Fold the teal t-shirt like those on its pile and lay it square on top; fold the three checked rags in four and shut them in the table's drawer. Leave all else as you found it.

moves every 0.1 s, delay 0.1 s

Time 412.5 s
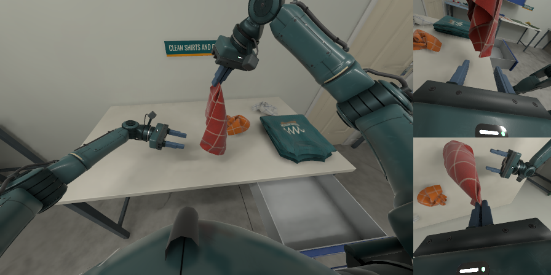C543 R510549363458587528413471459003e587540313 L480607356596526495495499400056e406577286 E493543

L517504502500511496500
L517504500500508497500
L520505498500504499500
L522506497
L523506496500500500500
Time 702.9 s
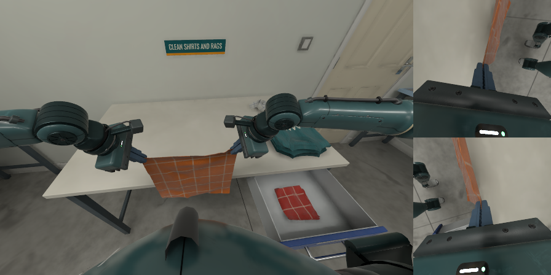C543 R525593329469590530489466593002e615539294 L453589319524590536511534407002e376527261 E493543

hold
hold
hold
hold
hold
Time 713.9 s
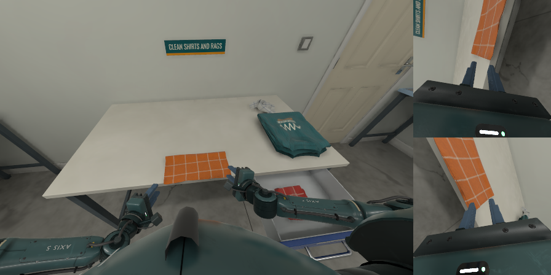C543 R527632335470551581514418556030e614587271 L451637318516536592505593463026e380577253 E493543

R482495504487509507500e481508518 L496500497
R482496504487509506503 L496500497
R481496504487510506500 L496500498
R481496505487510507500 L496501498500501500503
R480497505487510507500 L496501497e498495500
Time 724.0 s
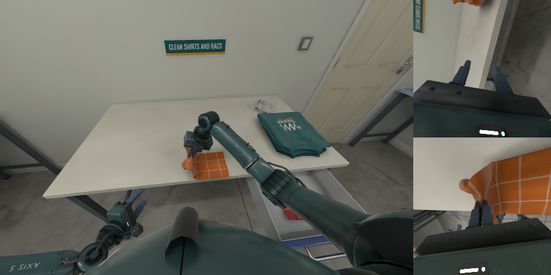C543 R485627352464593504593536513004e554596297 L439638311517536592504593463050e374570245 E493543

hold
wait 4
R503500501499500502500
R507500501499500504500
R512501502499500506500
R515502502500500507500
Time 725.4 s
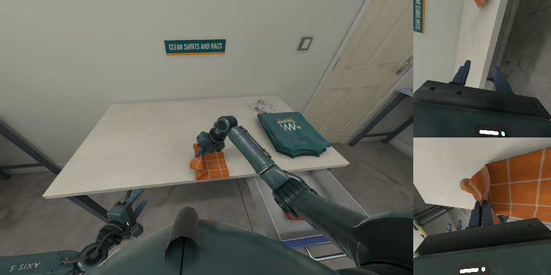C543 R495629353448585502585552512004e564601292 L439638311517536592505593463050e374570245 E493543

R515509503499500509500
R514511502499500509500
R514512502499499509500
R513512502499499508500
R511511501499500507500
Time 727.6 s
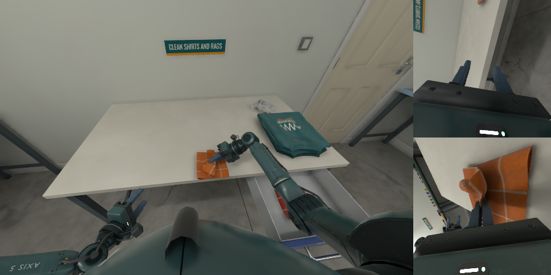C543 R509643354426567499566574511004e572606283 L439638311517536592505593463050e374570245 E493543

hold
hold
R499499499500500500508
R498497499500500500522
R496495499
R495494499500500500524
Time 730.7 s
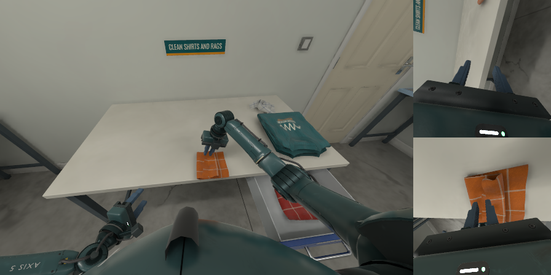C543 R503635360475597500596525511016e562594299 L439638311517536592504593463050e374570245 E493543

R481514502500500483497
R487516501501500485500
R492517500501500488500
R496516500501500492500
R499513500501500494500
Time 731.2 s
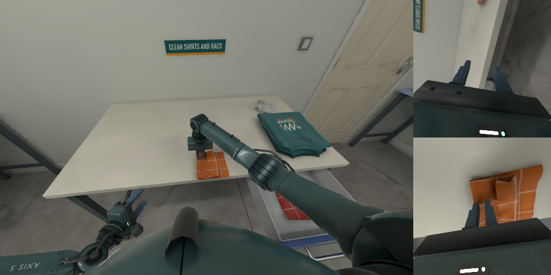C543 R496642360500600500599500511013e545586304 L439638311517536592505593463050e374570245 E493543

R500508500
hold
hold
hold
hold
R502501500
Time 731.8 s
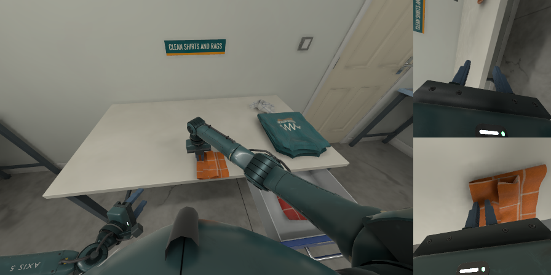C543 R495645360505600501599495511013e541585303 L439638311517536592505593463050e374570245 E493543

R503502500
R502502500
R500502501
hold
R500501500
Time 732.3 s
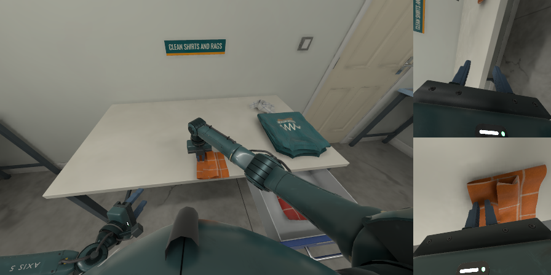C543 R496646361505600500599495511013e542586303 L439638311517536592505593463050e374570245 E493543

R500502500
R501502500500500500510
R502502500
R505502500500500500519
R506501501
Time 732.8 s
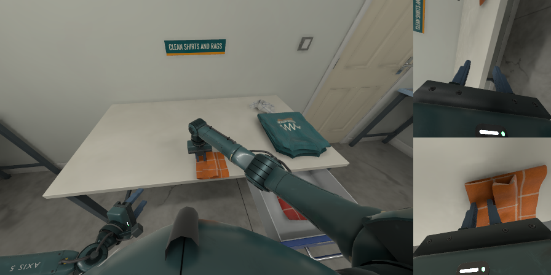C543 R497647361505600501599495511027e542586303 L439638311517536592505593463050e374570245 E493543

R507501501500500500513
R507502501
R506502501500500500512
R506502500
R506502500500500500512
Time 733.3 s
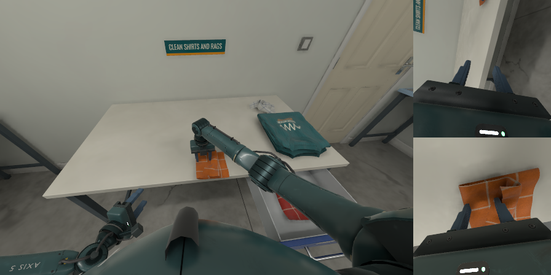C543 R500647361505600501599495511055e545587303 L439638311517536592504593463050e374570245 E493543

R507502500
R507502500500500499513
R507502501
R506502501499500499513
R507502500
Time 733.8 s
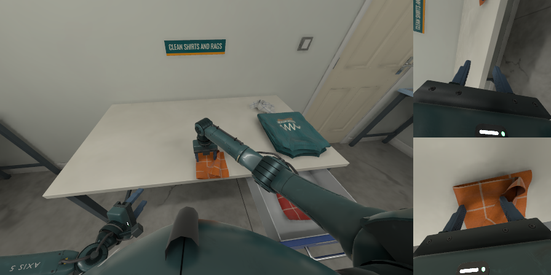C543 R503647362505600501599495512081e548588303 L439638311517536592505593463050e374570245 E493543

R507502500500500500512
R508503501
R507502501500500499512
R507502500
R506502500
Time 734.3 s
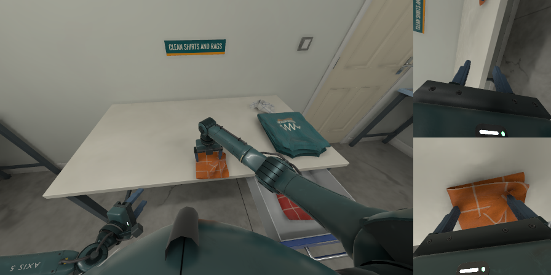C543 R507647362504600501599496512108e550589303 L439638311517536592505593463050e374570245 E493543

R505502500
hold
hold
hold
R501497500500500499495
R501492500500500499490
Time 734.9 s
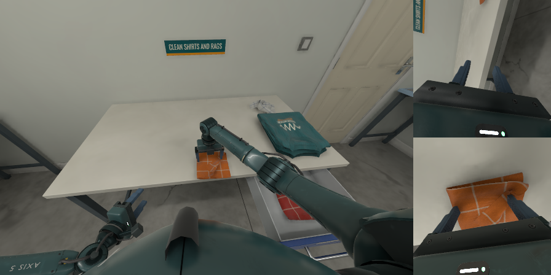C543 R508647362504600501599496512108e552589303 L439638311517536592505593463050e374570245 E493543

R501489500500502500490
R499488499500503500490
R496491496500505500485
R493493493500507501478
R491496490500509501500
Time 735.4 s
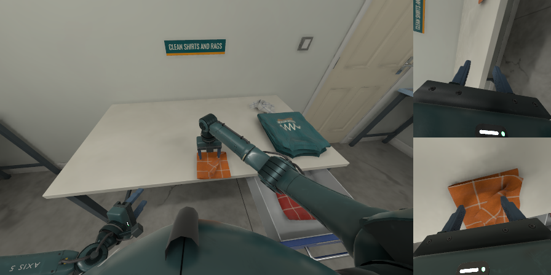C543 R507642361505600501600495507080e552589303 L439638311517536592505593463050e374570245 E493543

R489496489500509501480
R488497488500508501500
R488498488500508501482
R490499489499508500500
R491499491499508500486
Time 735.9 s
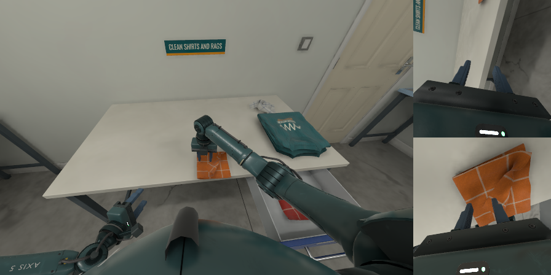C543 R501640355503600500599497490039e551592300 L439638311517536592505593463050e374570245 E493543

R492501493500508501500
R494503494500508501489
R495504495500509501500
R495505496500508500493
R496507498500507500500
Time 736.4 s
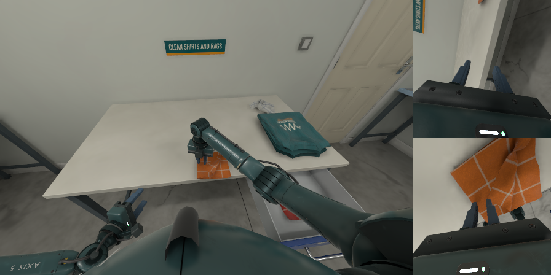C543 R498641351502600500597498475015e549594298 L439638311517536592505593463050e374570245 E493543

R498508499500506500500
R500510499
R500511499
R500508500
hold
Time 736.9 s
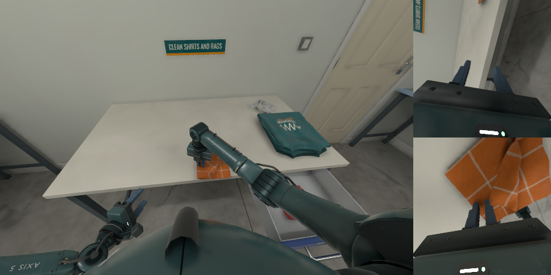C543 R497646351502600499595498468013e547595297 L439638311517536592505593463050e374570245 E493543

hold
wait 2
R498501501
R498502501
R498503500
hold
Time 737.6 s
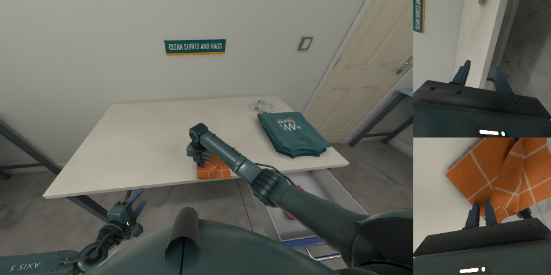C543 R496647351502600500595498468013e546595297 L439638311517536592505593463050e374570245 E493543

R500502500
R501503500500500500510
R503503499
R505502498500500500518
R506502498
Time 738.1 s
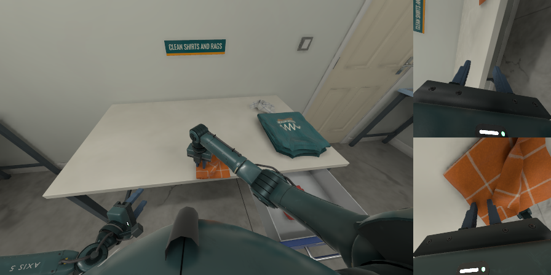C543 R497647351502600500595498468023e547595297 L439638311517536592505593463050e374570245 E493543

R506502498500500500511
R506503498
R506503498499500500511
R507502498
R507503498500500500510
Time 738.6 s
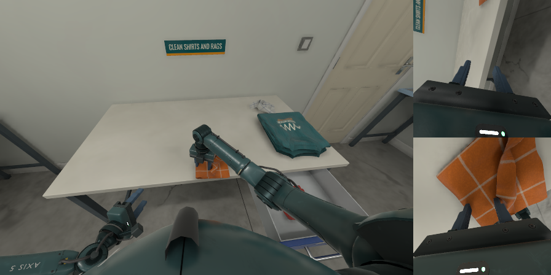C543 R500647350501600500595499469052e550597296 L439638311517536592505593463050e374570245 E493543

R506503498
R506503497500501499511
R507503497499501499500
R507503498499500500511
R507503498
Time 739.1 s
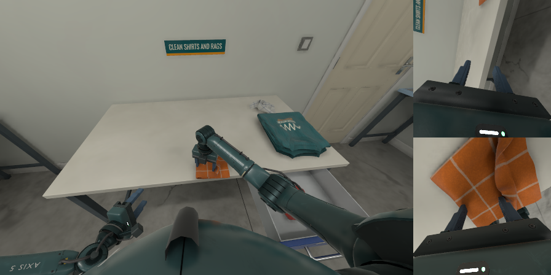C543 R503648349501600500595499468076e553598294 L439638311517536592505593463050e374570245 E493543

R506503498500500499511
R506503498
R507502497499500499511
R507503497
R506503498500500500511
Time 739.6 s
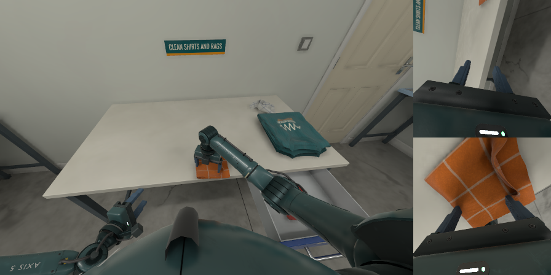C543 R505647348501600500595499468100e555599294 L439638311517536592505593463050e374570245 E493543

R507503498
R506503498
hold
hold
hold
R501499500500500502500
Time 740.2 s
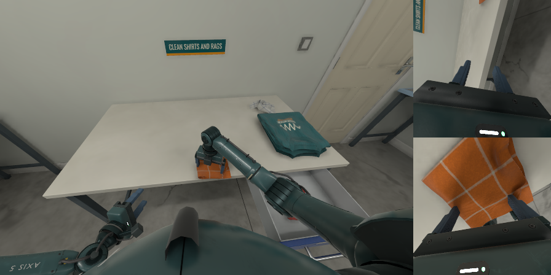C543 R507647348501600500595499468110e557600293 L439638311517536592505593463050e374570245 E493543

R501496499501500505500
R502494499502500508500
R503492498503500509500
R505493498503500508500
R505495496502500507500
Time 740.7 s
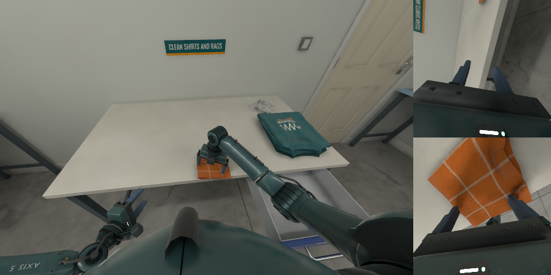C543 R508644347489599504594511469110e562603290 L439638311517536592505593463050e374570245 E493543

R507496495501500505500
R508498494501500503500
R509499493
R509500492
R509500493
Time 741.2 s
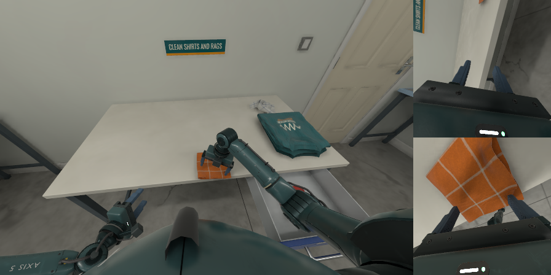C543 R512643344483598506593518469110e568605285 L439638311517536592505593463050e374570245 E493543

R509501493
R509500494
R508499495
R505498495500500499500
R504496497499500498500
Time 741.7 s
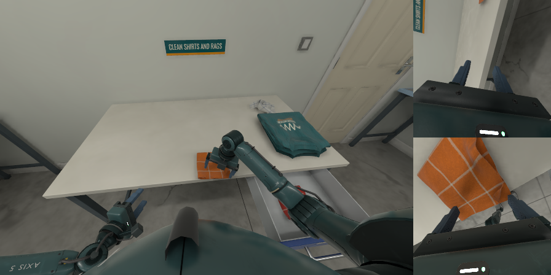C543 R517643340483598506593518469110e573607282 L439638311517536592504593463050e374570245 E493543

R502493499499500496500
R500490500499500496500
R499493500499500497500
hold
hold
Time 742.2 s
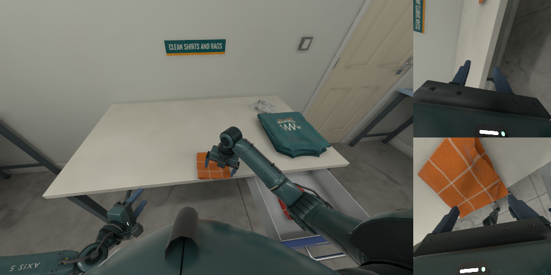C543 R517639340488599504594512469110e572606284 L439638311517536592505593463050e374570245 E493543

hold
R500499501500501500495
R500499502499502500485
R501498504499503499500
R501497504499504498487
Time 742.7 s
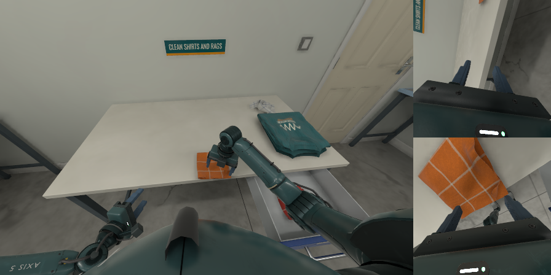C543 R517639340489599504594512467095e572605285 L439638311517536592505593463050e374570245 E493543

R502497505499504498500
R502498505499505498486
R502499506499505497500
R501499505499505497486
R501499505499505498500
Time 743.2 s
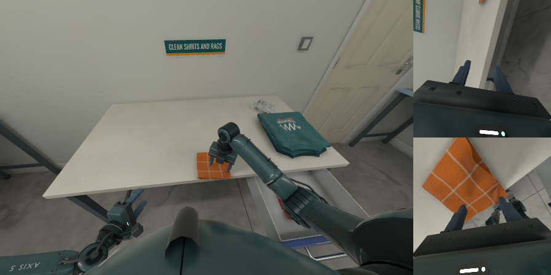C543 R518638343493600503591507459068e569604287 L439638311517536592505593463050e374570245 E493543

R501499505499505498485
R501500505499505498500
R501501505499504498485
R501502506499504498500
R501503506499505498486
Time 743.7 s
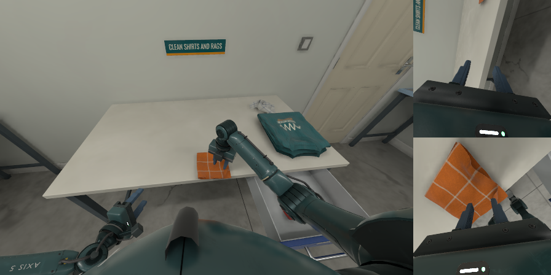C543 R519638346497600501587503451037e567603289 L439638311517536592505593463050e374570245 E493543

R501504506499505498500
R501505505499505498488
R500506503499505498500
R500507502499504498497
R500509501
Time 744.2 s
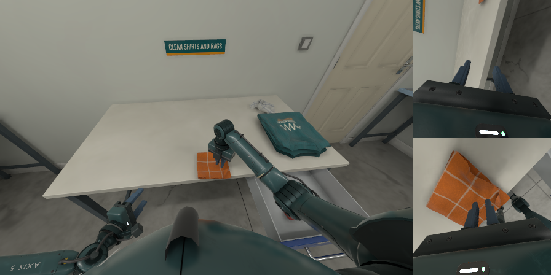C543 R519641348501600499582498443014e564601291 L439638311517536592505593463050e374570245 E493543

R500511500
R500511500
R500509500
R500505500
R500502500
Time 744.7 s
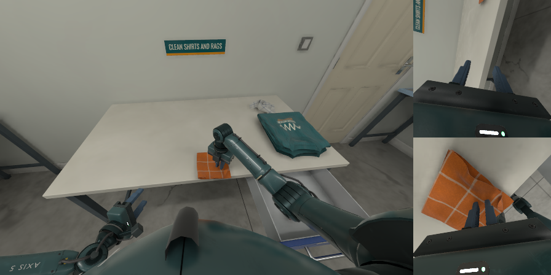C543 R519646348502600499582498442014e563602290 L439638311517536592505593463050e374570245 E493543

hold
hold
R499501498
R497502496
R496502495
R497502496
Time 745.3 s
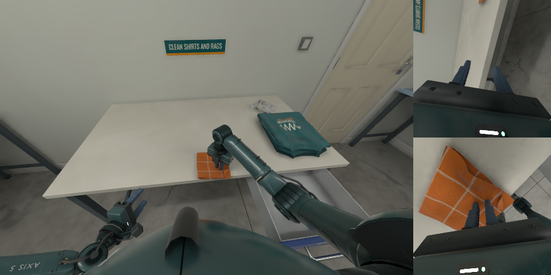C543 R518646347502600499582498442014e563603290 L439638311517536592505593463050e374570245 E493543

R498501497
hold
R500500500
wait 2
R500501500
R500502500
